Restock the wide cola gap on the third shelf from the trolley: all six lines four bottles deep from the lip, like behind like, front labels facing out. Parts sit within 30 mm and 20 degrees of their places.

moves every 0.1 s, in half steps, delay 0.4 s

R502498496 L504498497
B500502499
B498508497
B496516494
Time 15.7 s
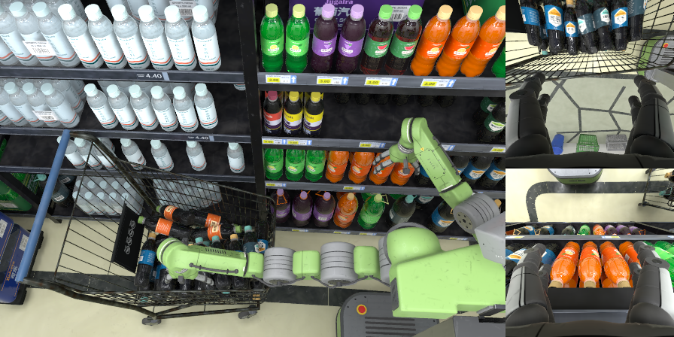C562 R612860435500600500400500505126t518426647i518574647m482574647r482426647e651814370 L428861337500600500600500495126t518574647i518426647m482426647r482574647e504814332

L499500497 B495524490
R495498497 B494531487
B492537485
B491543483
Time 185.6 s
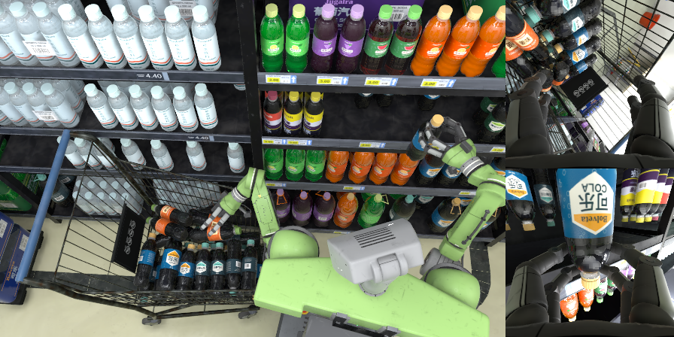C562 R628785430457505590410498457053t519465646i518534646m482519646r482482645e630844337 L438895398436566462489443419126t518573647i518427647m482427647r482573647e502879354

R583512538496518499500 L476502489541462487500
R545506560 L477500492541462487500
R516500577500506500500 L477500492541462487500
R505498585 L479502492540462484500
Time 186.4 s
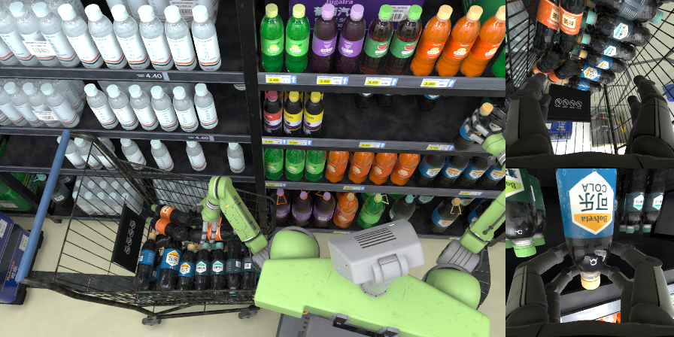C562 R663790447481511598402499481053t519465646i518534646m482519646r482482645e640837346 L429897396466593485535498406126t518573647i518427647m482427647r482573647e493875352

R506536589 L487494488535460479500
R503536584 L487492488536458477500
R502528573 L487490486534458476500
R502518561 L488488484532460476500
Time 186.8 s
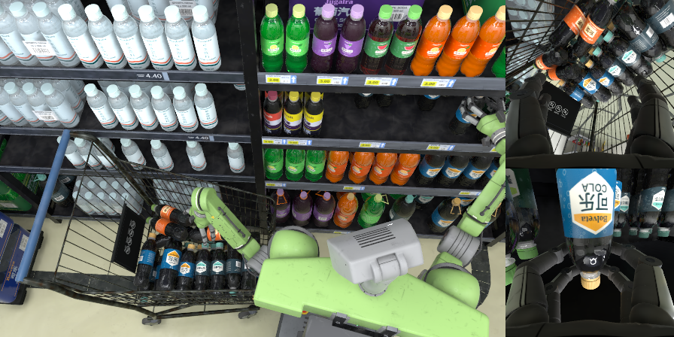C562 R664793465481511598402499481053t519465646i518534646m482519646r482482645e641833356 L426897395480598504562516423126t518573647i518427647m482427647r482573647e490872348

R501510548 L488484482532460474500
R500508537 L489482480533460472500
R501508527i501450475m501459477r501540478 L489482480531464471500
R502512523 L491482481526468474500
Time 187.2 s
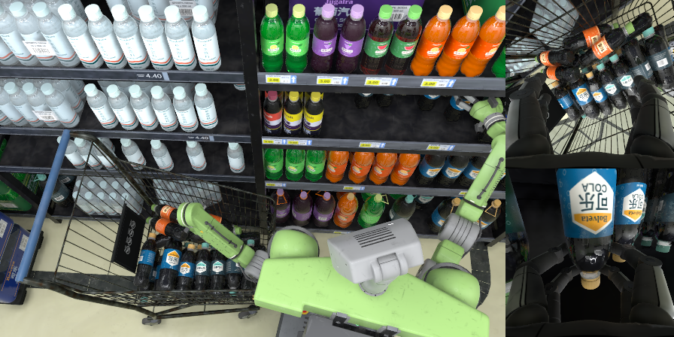C562 R665799481481511598402499481053t519465646i518534646m482519646r482482645e642831362 L424896394491597522583519447126t518573647i518427647m482427647r482573647e488870345

R501514517 L494484486520474479500
L496490491514480485500
R501514504 L498494493509488490500
hold
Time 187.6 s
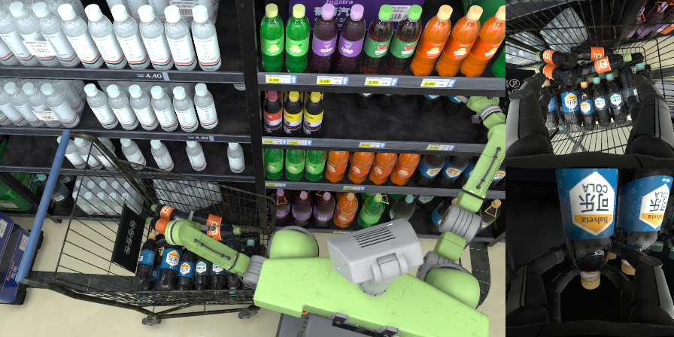C562 R666801489481510598402499481053t519465646i518535646m482519646r482482646e642826367 L422892391501590543597510477126t518573647i518427647m482427647r482573647e486868340

hold
hold
hold
L500498500
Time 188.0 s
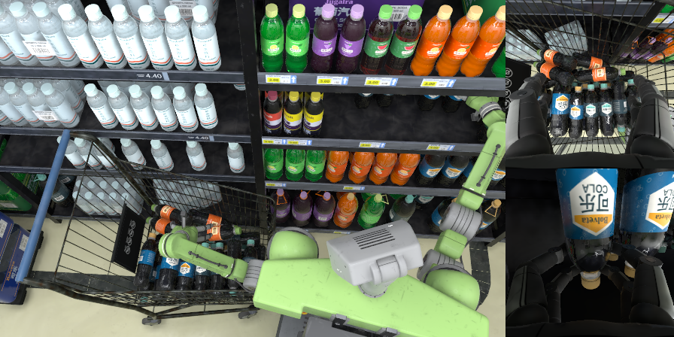C562 R666801491481510598402499481053t519465646i518535646m482519646r482482646e643825368 L420890389505584553600499492126t518573647i518427647m482427647r482573647e486867338

L502498501
L502498501
hold
L500498500
hold
R501498498500500500500
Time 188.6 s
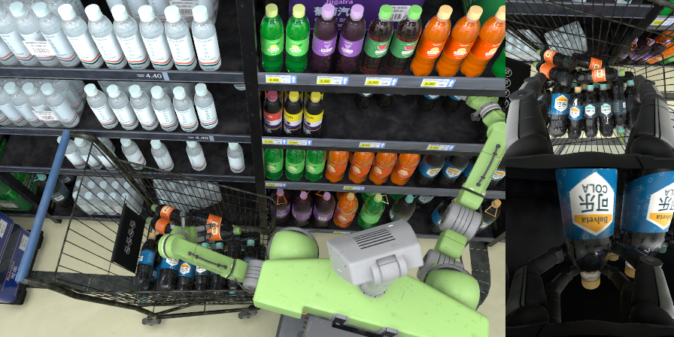C562 R666801491482510598402500481053t519465646i518535646m482519646r482482646e643825368 L421890389505584553600499492126t518573647i518427647m482427647r482573647e486867338

hold
hold
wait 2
R499496496i501450475m501459477r501539478
Ri501450475m501459477r501539478
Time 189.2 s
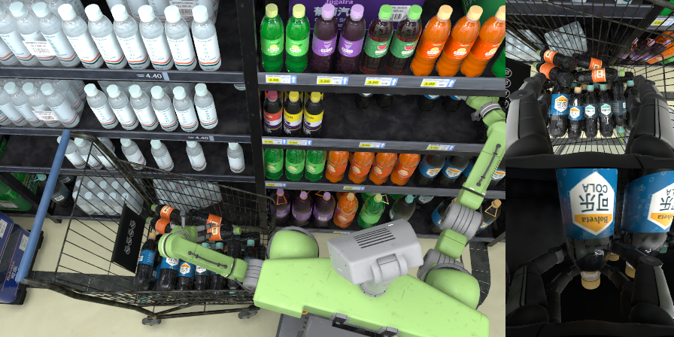C562 R666801492482510598402500482053t519465646i518535646m482519646r482482646e643825368 L421890390505585553600499492126t518573647i518427647m482427647r482573647e486867338

Ri501450475m501459477r501539478
Rt499538484i501450475m501459477r501539478
Ri501450475m501459477r501539478
Ri501450475m501459477r501539478
Ri501450475m501459477r501539478
